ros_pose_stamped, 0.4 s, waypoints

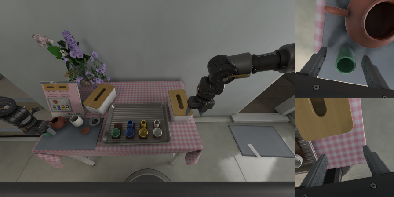R 451 -257 162, 0 0 -100, 4 -100 0, 68. L 388 607 40, 0 0 -100, 0 -100 0, 68. Base. Head 0 50. Camera 127 0 674, 64 0 -77, 0 -100 0
right_pose: {position: {x: 0.4506, y: -0.2568, z: 0.1618}, orientation: {x: -1.000, y: -0.019, z: 0.002, w: 0.001}}
right_gripper: {position: 0.0683}
left_pose: {position: {x: 0.3877, y: 0.6072, z: 0.0403}, orientation: {x: 1.000, y: -0.001, z: -0.001, w: 0.000}}
left_gripper: {position: 0.0675}
base: {forward: 0.0000, left: 0.0000, turn_left: 0.000}
head: {pan: 0.000, tilt: 0.871}

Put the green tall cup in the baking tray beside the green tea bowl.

right_pose: {position: {x: 0.4506, y: -0.2568, z: 0.1617}, orientation: {x: -1.000, y: -0.019, z: 0.002, w: 0.001}}
left_pose: {position: {x: 0.3879, y: 0.6075, z: 0.0409}, orientation: {x: 1.000, y: -0.001, z: -0.001, w: 0.000}}
left_gripper: {position: 0.0004}
head: {pan: 0.001, tilt: 0.872}
